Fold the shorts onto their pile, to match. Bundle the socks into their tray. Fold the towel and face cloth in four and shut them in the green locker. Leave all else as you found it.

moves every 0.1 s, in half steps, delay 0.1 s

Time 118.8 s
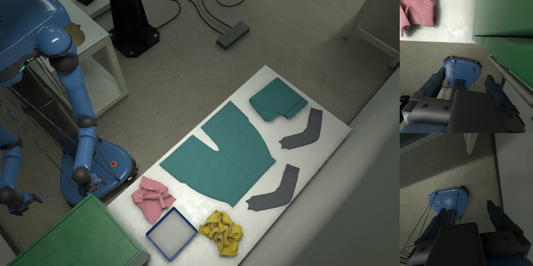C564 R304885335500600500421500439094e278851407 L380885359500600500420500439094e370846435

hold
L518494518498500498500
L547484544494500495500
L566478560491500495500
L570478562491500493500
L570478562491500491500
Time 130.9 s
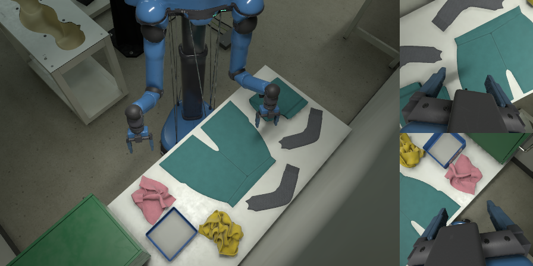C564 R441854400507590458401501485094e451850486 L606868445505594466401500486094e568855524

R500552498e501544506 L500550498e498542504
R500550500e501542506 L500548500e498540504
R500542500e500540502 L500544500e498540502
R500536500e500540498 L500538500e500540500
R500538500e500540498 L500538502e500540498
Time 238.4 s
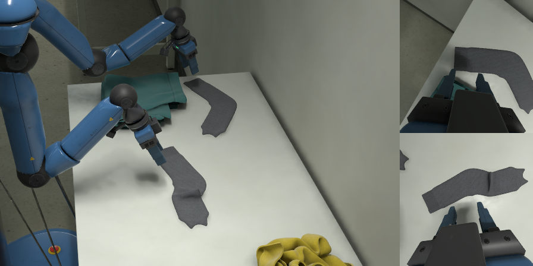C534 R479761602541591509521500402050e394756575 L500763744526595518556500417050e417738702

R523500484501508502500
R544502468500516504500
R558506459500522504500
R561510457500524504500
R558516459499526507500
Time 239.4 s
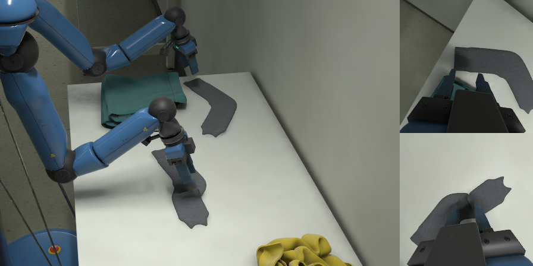C534 R503770586532595494481501402036e415753578 L500763744526595518556500417050e417738702

R510550493503516510500
R507556496501510511500
R502536499502504508500
R500510500
hold
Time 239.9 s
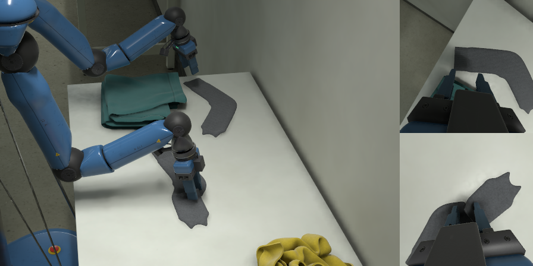C534 R505781585523597493471500404036e417752578 L500764744526595518556500417050e417738702

hold
hold
R500500500
R500502500
R500504500
R500504500
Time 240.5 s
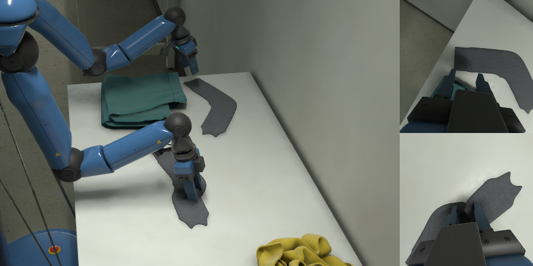C534 R505782585524597494472500404036e417752578 L500764744526595518556500417050e417738702

R499504498
R499504498
R500502500500500500507
hold
hold
hold
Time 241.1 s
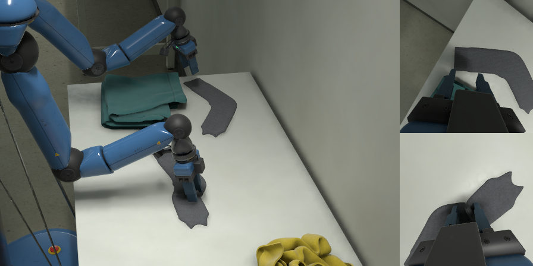C534 R505783585523597493472500404037e417752578 L500763744526595518556500417050e417738702

hold
hold
R500498500
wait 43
R499500498500500500507
R497500495
R496498493500500500514
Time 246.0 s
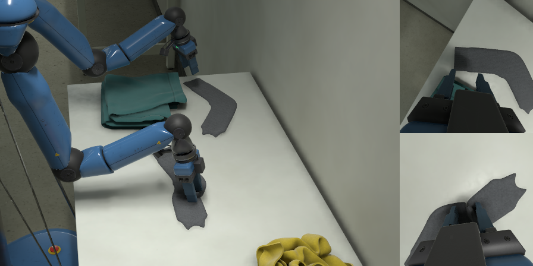C534 R505782584523597493472500404043e417752578 L500764744526595518556500417050e417738702

R496498493
R496500493500500500521
R498500492
R498500492500500500507
R496500493
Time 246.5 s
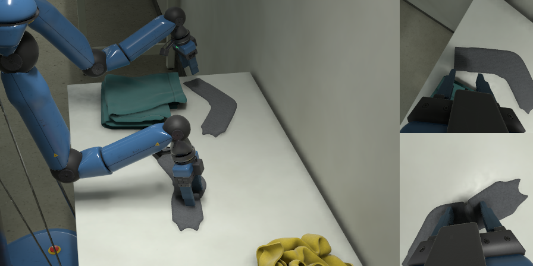C534 R505782582524597493472500404070e416753578 L500763744526595518556500417050e417738702

R496500493500500500507
R498500492
R498498492
R496498493
R497498495
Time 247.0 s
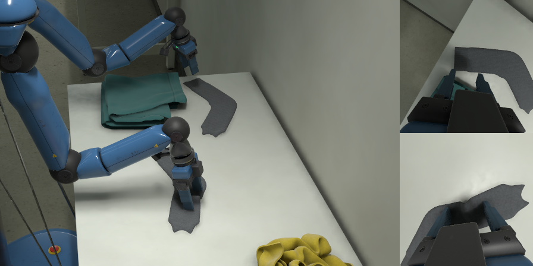C534 R504782580524597494472501404078e415753577 L500763744526595518556500417050e417738702

hold
hold
hold
R497474499
R493452499499498498500
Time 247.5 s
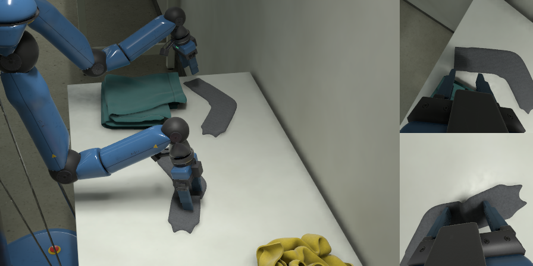C534 R503780580523597494472500404078e416753577 L500764744526595518556500417050e417738702

R487452502500490496500
R483462506500480496472
R473466514499474494500
R463468524498470492500
R454472533498470492500
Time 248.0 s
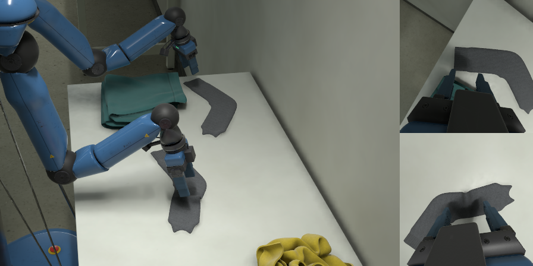C534 R497769583530595498491501400063e411754577 L500764744526595518556500417050e417738702

R447476541501470493500
R442482545501472493500
R441488546499476494500
R441494546500478496500
R449496540501482497500
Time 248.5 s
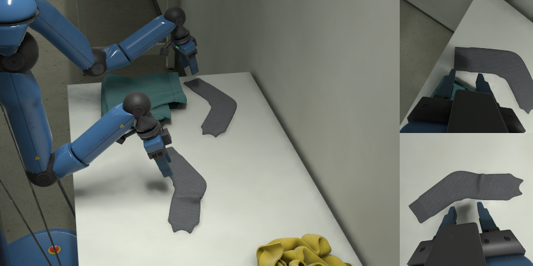C534 R481764595536593506516500401050e397756576 L500763744526595518556500417050e417738702

R470498524501490497500
hold
hold
hold
R500500500
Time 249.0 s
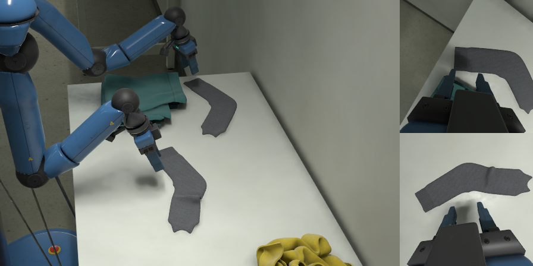C534 R478764598537593508520500402050e393756575 L500764744526595518556500417050e417738702

hold
R498500501
hold
hold
R515500524 L503504501
R527500549 L505508502498500501500
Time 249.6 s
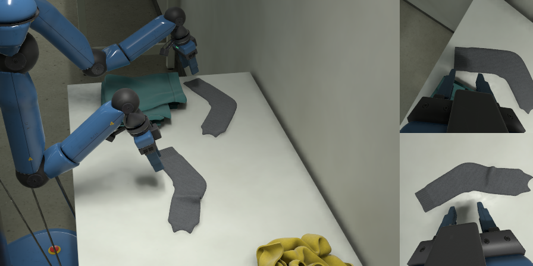C534 R479764600537593508520500402050e395756576 L500764744526595518556500417050e417738702

R535500559499502503500 L506510504497498504500
R536500562499504503500 L507510505
R538500566 L507510505497498504500
R541500571501504502500 L506510504497498504500
R544502576 L506510504497498504500
